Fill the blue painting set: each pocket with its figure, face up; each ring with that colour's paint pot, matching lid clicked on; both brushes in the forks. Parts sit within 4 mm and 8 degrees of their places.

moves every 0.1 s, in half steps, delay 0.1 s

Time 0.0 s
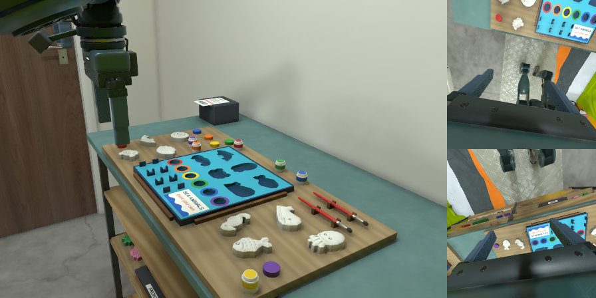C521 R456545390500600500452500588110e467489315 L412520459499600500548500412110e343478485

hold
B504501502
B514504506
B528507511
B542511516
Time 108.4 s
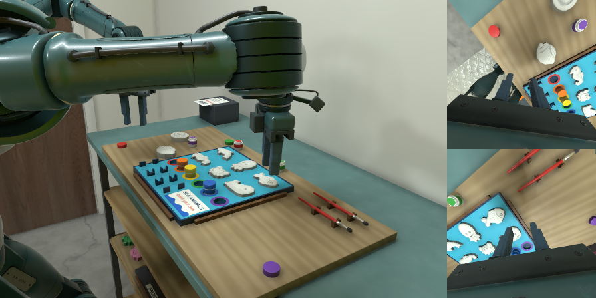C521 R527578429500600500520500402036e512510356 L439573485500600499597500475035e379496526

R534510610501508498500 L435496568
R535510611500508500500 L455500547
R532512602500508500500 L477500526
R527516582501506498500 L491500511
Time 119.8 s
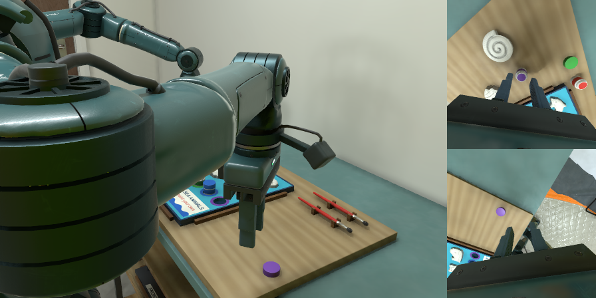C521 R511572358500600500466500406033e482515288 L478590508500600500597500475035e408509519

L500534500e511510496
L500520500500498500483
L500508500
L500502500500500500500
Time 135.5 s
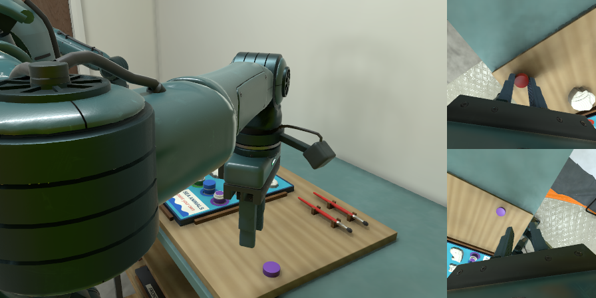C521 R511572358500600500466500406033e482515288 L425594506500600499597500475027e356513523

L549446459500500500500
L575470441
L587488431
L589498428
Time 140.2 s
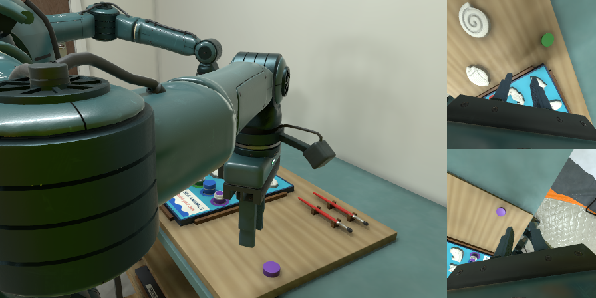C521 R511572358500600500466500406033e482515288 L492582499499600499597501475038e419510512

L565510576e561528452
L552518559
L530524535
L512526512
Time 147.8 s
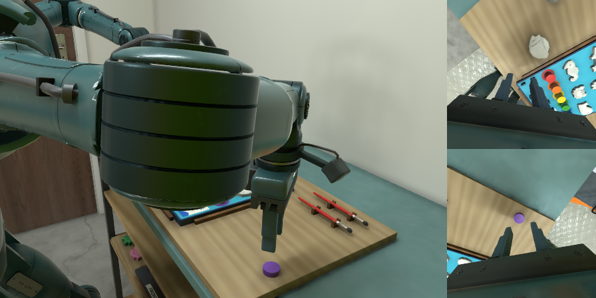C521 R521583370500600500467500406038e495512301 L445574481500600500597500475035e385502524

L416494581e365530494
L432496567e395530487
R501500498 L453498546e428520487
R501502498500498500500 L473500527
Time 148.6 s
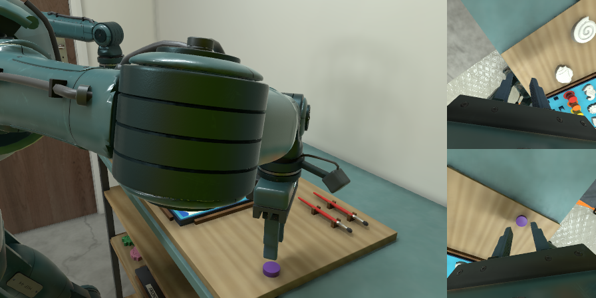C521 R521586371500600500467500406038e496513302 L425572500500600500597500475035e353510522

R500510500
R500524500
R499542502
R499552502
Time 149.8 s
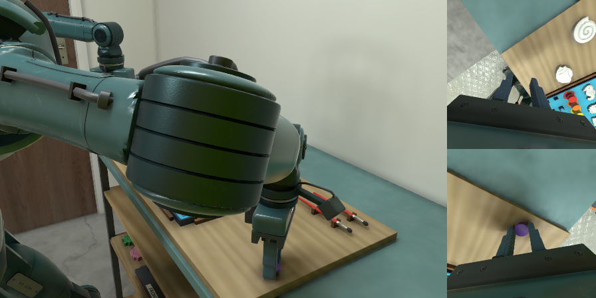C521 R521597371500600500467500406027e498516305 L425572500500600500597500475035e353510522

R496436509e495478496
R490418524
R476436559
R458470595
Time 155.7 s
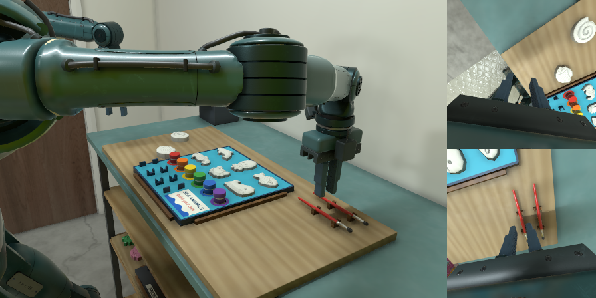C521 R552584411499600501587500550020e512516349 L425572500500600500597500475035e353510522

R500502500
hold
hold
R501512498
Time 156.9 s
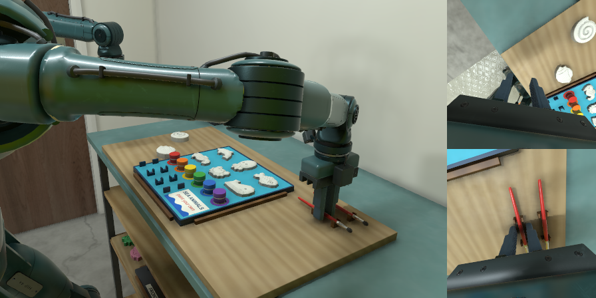C521 R552596411500600500586500551020e512521351 L425572500500600500597500475035e353510522

R500500500500500500480
hold
hold
hold
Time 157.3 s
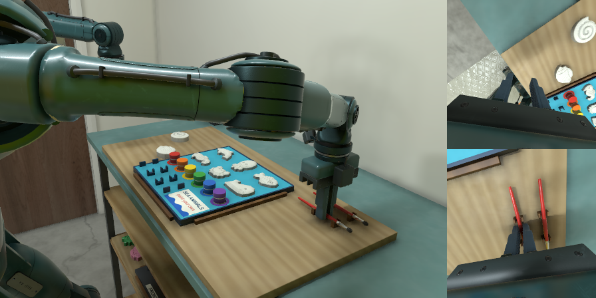C521 R553596411500600500586500551007e512521351 L425572500500600500597500475035e353510522

R500496500
R500486500
R499470502
R494446504
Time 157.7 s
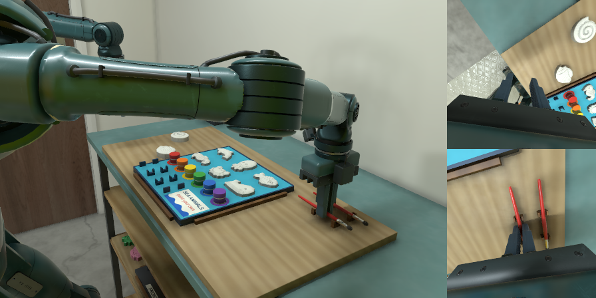C521 R553594411500600500586500551006e512521351 L425572500500600500597500475035e353510522

R485428508
R454438522
R419464538
R401486547
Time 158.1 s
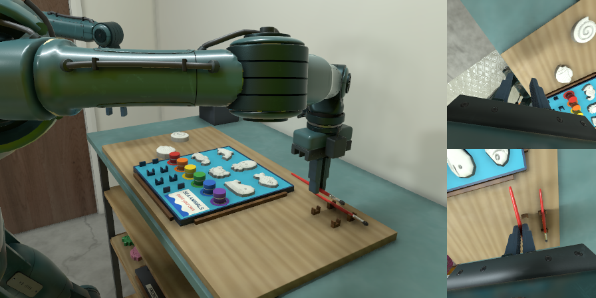C521 R546582414500600500586500551006e512515348 L425572500500600500597500475035e353510522

R396496549
R395500551
R395500551e499490530
R395500551e498492541
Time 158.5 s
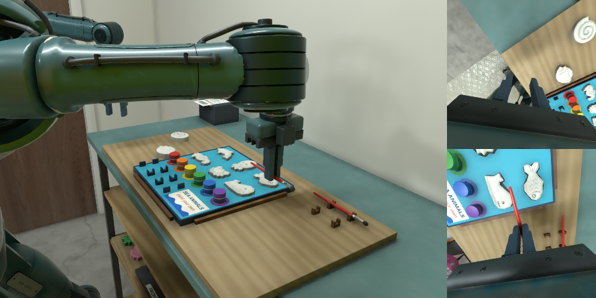C521 R524581424501600500586500551006e512513351 L425572500500600500597500475035e353510522

R396500549e496492545
R396500549
R395500551
R395500551
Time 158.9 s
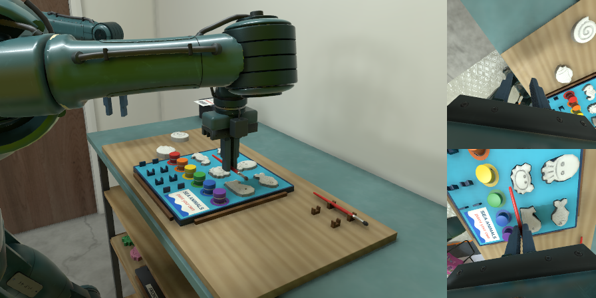C521 R502581435501600499586500551006e511511361 L425572500500600500597500475035e353510522

R395502551
R396502549
R398504548
R410516543
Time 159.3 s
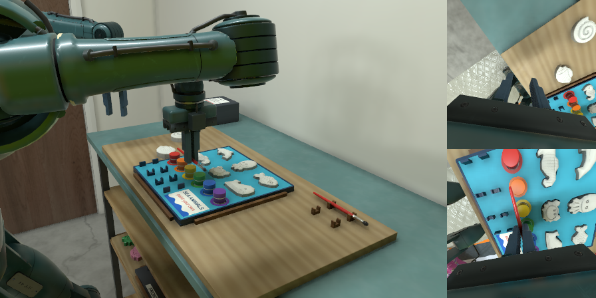C521 R480582445501600499586500551006e508512376 L425572500500600500597500475035e353510522

R430530535
R459536520
R485532508
R497520501
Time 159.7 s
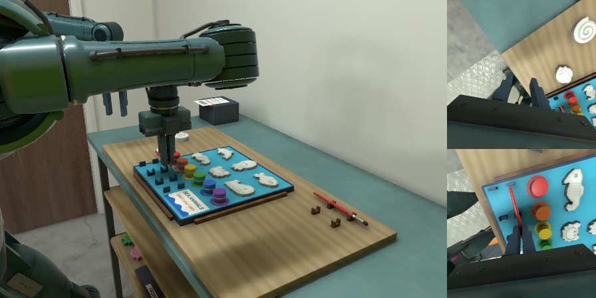C521 R468588452500600499586500551006e503515388 L425572500500600500597500475035e353510522

hold
hold
hold
R501500498
R501504498
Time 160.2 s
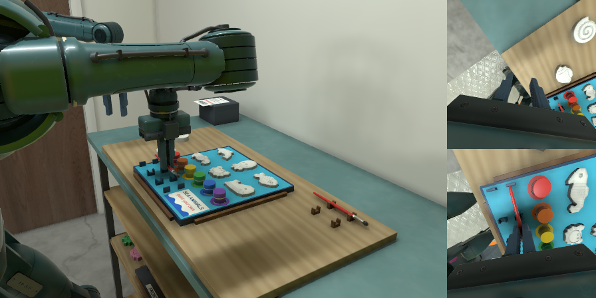C521 R468589452500600499586500551006e502517388 L425572500500600500597500475035e353510522

R500508500
R500510500
R500510500
R500510500
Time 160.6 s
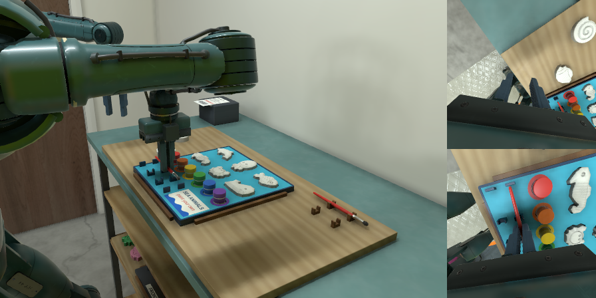C521 R468591451500600500586500551006e502517388 L425572500500600500597500475035e353510522

R500510500
R500510500
hold
hold
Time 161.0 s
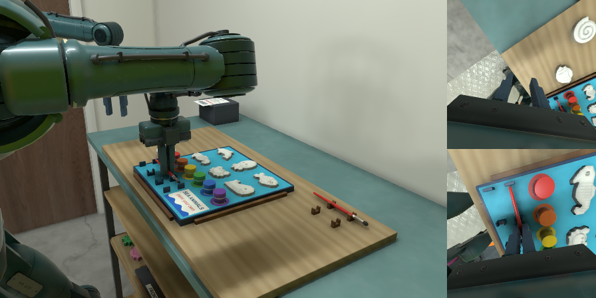C521 R468593451500600499586500551006e502518388 L425572500500600500597500475035e353510522

R500500500
hold
hold
R500500500500500500510
R500500500500500500509
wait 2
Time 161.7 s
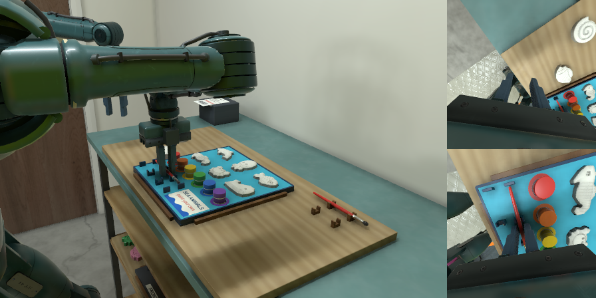C521 R468593451500600499586500551016e502519388 L425572500500600500597500475035e353510522

R500494500
R500480500
R508460497
R525442490
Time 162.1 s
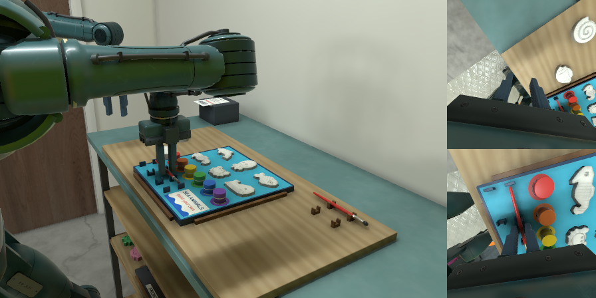C521 R468591451500600500586500551015e502518388 L425572500500600500597500475035e353510522

R552446481502500501505
R584468470
R603490463e527486431
R611498460
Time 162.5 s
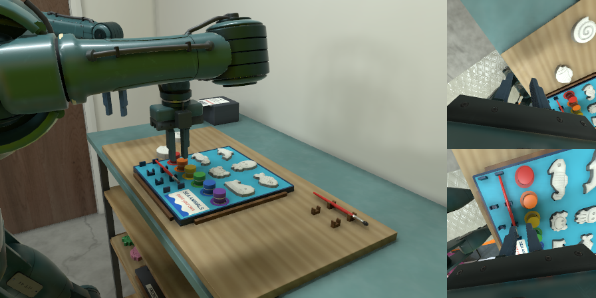C521 R478581448500600501586500551020e506512379 L425572500500600500597500475035e353510522

R611500460
R609500460498500499500
R610502458
R609502460
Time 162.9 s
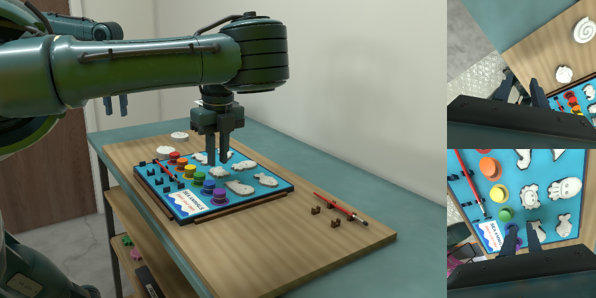C521 R501581439500600500586500551020e510512366 L425572500500600500597500475035e353510522

R609500460
R611500460
R611500460
R609500460
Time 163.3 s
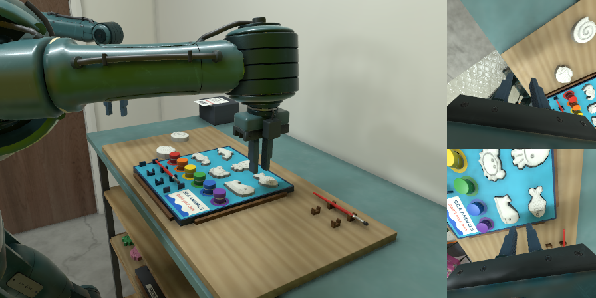C521 R524581431500600500586500551020e512513358 L425572500500600500597500475035e353510522

R611498460
R611500460
R603504463
R592510467
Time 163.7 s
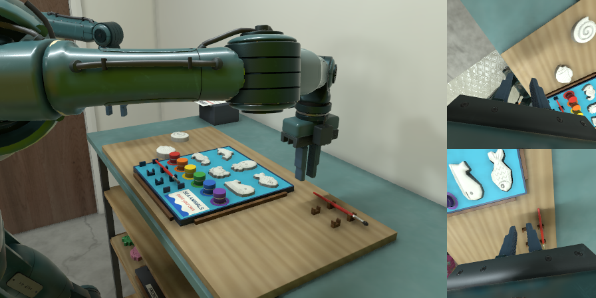C521 R547581422499600500586500551020e512515357 L425572500500600500597500475035e353510522

R570518476
R537526489
R512524499
hold
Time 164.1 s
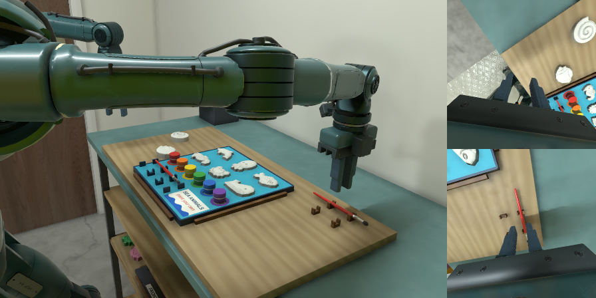C521 R562584417499600500586501551020e511519362 L425572500500600500597500475035e353510522

hold
hold
hold
R500510500
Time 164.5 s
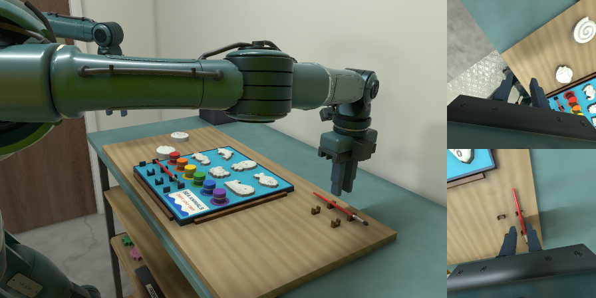C521 R562586417500600500586500551020e511520363 L425572500500600500597500475035e353510522

R501524498
R501540498
R503546499
R501538498
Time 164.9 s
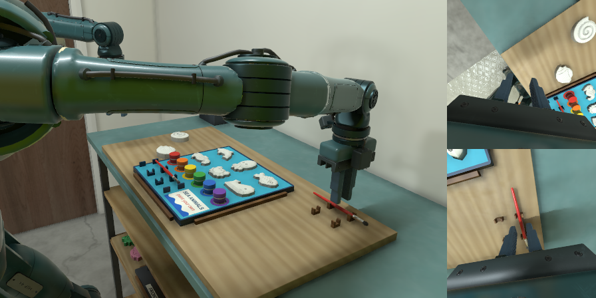C521 R562592417500600500586500551020e511522363 L425572500500600500597500475035e353510522

R501522498
R500510500
hold
R500500500500498500500
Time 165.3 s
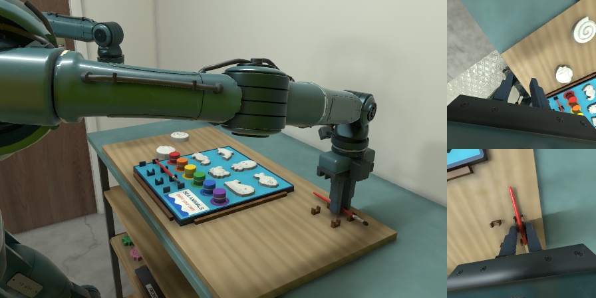C521 R562596417500600500586500551020e510525364 L425572500500600500597500475035e353510522

R500500500500498500480
hold
hold
hold
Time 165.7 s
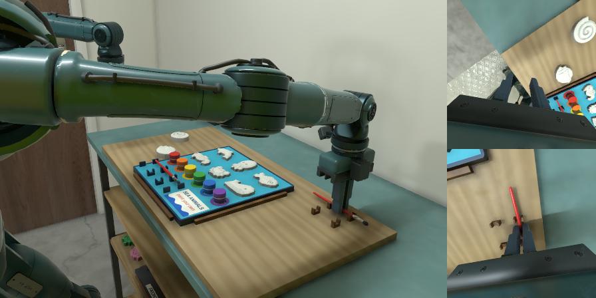C521 R562596417500600500586500552007e510525365 L425572500500600500597500475035e353510522

R500498500
R500486500
R500470500
R495444502
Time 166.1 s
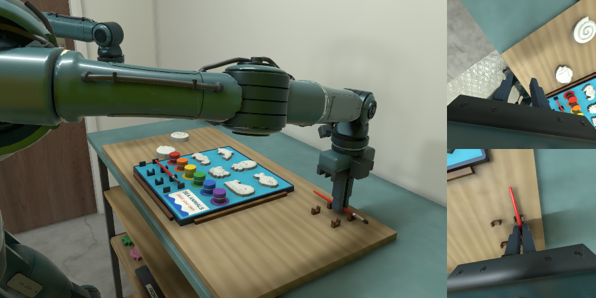C521 R562594417500600500586500552006e511525364 L425572500500600500597500475035e353510522

R485428504e506452478
R451438514
R414464525
R393488532
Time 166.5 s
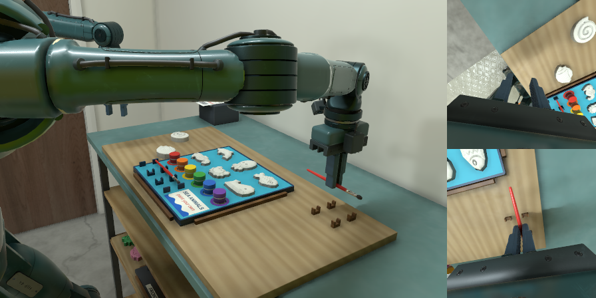C521 R555582419500600500586500552006e512516359 L425572500500600500597500475035e353509522

R388496534
R387500532
R389500532
R388500534
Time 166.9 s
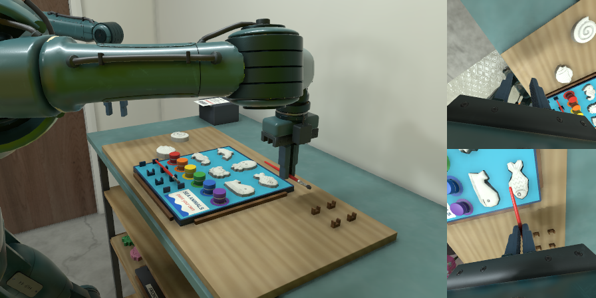C521 R532581425501600500586500552006e512513354 L425572500500600500597500475035e353510522

R388502534
R388502534
R388500534
R388500534
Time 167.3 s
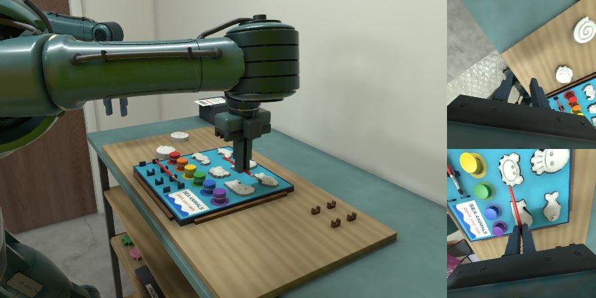C521 R509581432501600500586500551006e512512358 L425572500500600500597500475035e353510522

R390500533e490490553
R389500532
R389500532
R389500535
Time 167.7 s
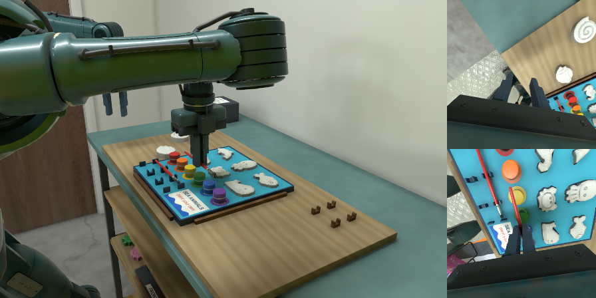C521 R485581439501600500586500551006e510511369 L425572500500600500597500475035e353510522

R392504534
R404516529
R422530522502502501500
R456536512
